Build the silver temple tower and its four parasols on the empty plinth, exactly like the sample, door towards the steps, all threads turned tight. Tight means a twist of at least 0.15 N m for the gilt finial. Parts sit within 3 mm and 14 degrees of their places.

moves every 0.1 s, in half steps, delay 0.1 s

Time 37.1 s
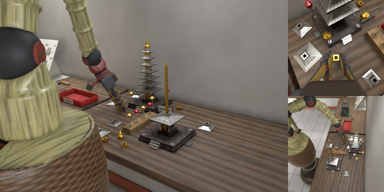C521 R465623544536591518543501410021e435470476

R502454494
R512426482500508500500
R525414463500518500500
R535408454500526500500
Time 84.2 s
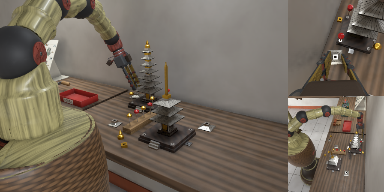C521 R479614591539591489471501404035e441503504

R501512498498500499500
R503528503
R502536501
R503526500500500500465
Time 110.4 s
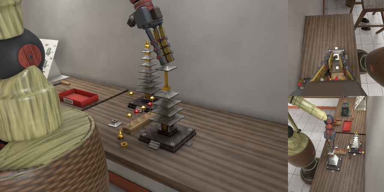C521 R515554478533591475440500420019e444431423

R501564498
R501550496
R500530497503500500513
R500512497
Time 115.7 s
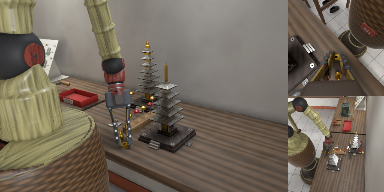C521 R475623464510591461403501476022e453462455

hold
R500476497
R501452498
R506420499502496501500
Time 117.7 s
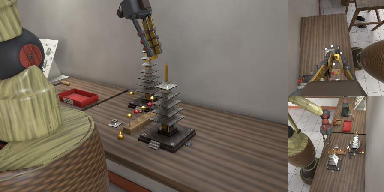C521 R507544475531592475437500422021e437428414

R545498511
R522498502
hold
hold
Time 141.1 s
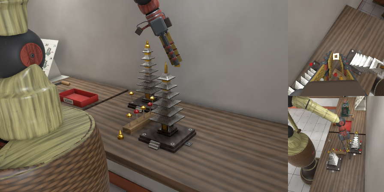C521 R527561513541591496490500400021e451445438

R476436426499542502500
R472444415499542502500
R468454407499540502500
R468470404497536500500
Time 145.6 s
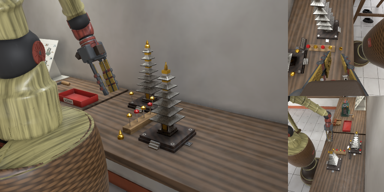C521 R459585494535591479449500414035e431446434

R412560513502494501500
R413558514503494503500
R413558511
R415560513500496503500
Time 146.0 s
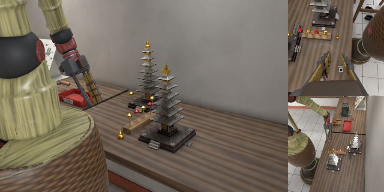C521 R439599498537591480452500412035e422454445

R424560510500494503500
R440558507
R465548502
R487536500
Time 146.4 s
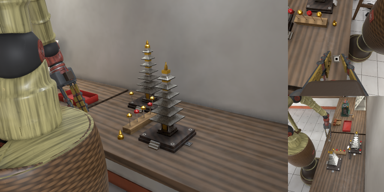C521 R426610500537591481455500411035e416461452

R498518499
hold
R501498496502498501500
hold
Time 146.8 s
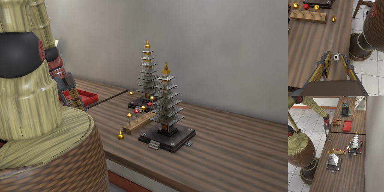C521 R426614500536591481455500411035e414464455

R500498497
hold
hold
R501510498
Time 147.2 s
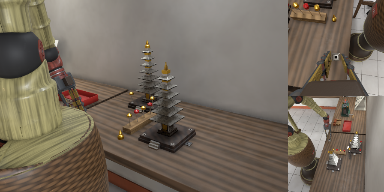C521 R425614500536591482455500410035e414464454

R501524498
R500532497
R498528499500502500465
R498516499
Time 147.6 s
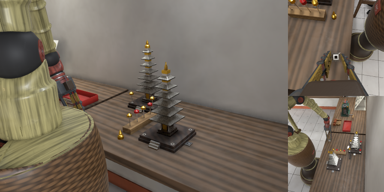C521 R425619500536591481455499411035e414467457

R501504498
hold
hold
hold
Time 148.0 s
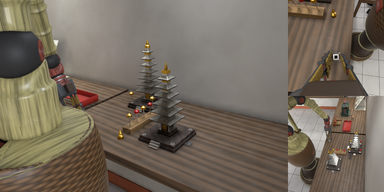C521 R425621500536591481455500411028e414469458

hold
hold
R500498497
hold
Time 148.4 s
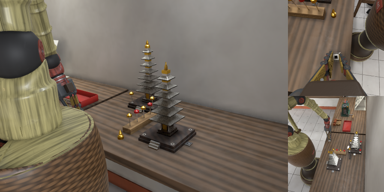C521 R425621500536591481455500411019e414469458

hold
R503476497
R507450495
R525424492
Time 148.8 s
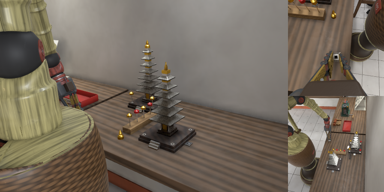C521 R426618500536591481455500411019e414468458

R547412484500504500500
R565408481
R575408481498506499500
R580412478
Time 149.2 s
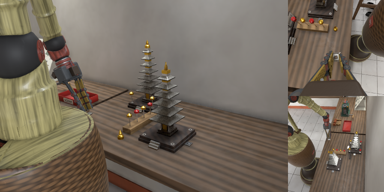C521 R436601497535592482453500412019e420456447

R579412479498506499500
R579412477500506497500
R577410478498506496500
R579412477497506497500
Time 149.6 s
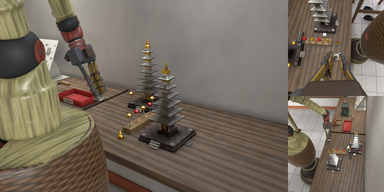C521 R452583493534592481450500414019e427446434

R580412478
R580410478498506499500
R580410478
R580410478498506496500
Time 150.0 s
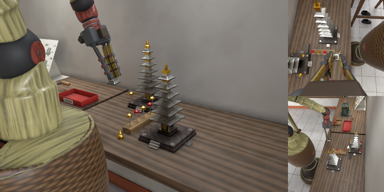C521 R469565489533592479446500416019e431439423

R580412478497506497500
R583418478498506499500
R589424477498506499500
R597436473
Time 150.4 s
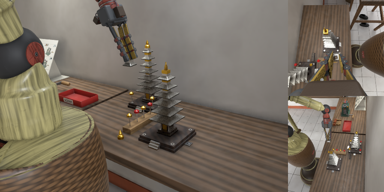C521 R485549485532592477443499418019e433434415

R604450471500504497500
R604466471500504497500e524504509
R596480475e524508515
R573492480500502497500
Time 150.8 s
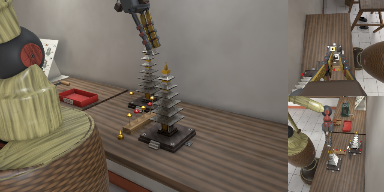C521 R506540480531592476441499419019e436432414

R550496487500502497500
R525498492
hold
R500496497
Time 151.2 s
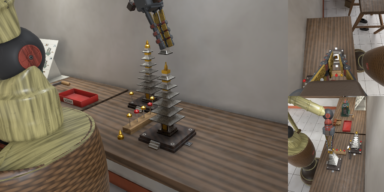C521 R515540478532592475440499420019e439433415

hold
R500500497
R501514496
R501530496
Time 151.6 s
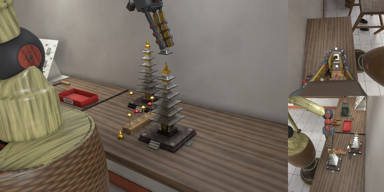C521 R515540478532591475440500420019e439433415

R500536497
R500534497
R500528497
R500522497
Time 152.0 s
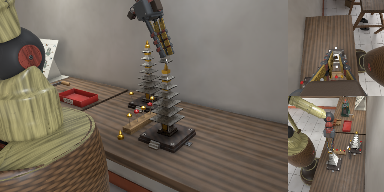C521 R515548478532591475440499420019e440435418

R500516497
R500516497
R500516497
R500516497500502500513
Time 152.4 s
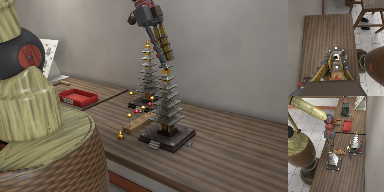C521 R515552478532591475440500420019e442436420

R500510497
R500504497500500500500
hold
hold
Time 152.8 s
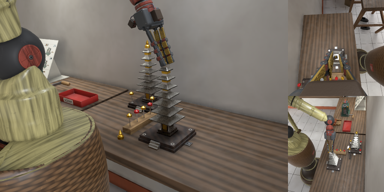C521 R515554478532591475440499420021e442437420

hold
hold
hold
hold
R485488509
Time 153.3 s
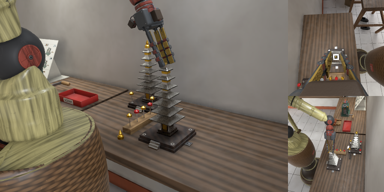C521 R515554478532591475440499420032e442437420

R469480522500500500505
R455474530500498500500
R447482529502492501500
R451510519503478505500
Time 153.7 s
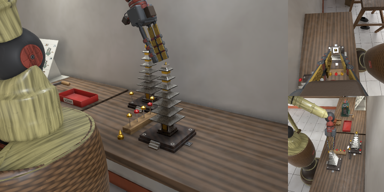C521 R507551484533591476442500419033e439435420

R456544503505462509500
R456572490506446515500
R453586488506436518500
R450592488506432518500
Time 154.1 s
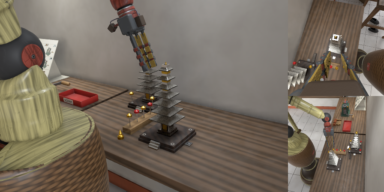C521 R498561484531594488467499405037e437436417

R449592487505432519500
R449592487502432520500
R449592487499432520500
R449592487498432519500
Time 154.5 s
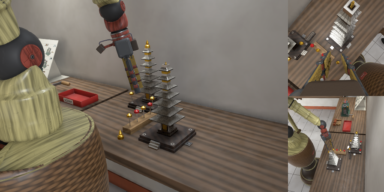C521 R486583482519598503522499402037e438438418

R449592484496432517500e532526549
R447594483492432516500e536532558
R450590485490434515500
R459584487491444514500
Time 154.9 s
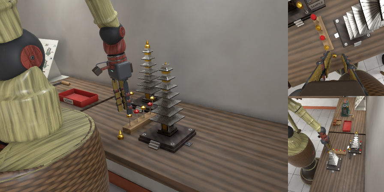C521 R477600480507600503560499420037e443442426

R466576488494456511500
R479558491498472506500
R491540492
R498518496500498500500
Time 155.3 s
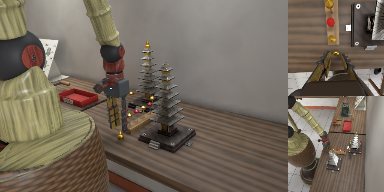C521 R471616478500600500580500440037e449451439

R500504497500500500500
hold
hold
R501514498
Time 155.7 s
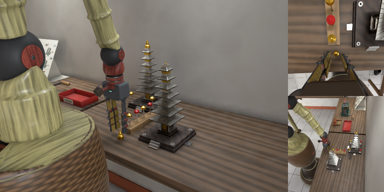C521 R470617478500600500580500440037e450452440

R501528498
R501534498
R503528500502500501463
R501518498
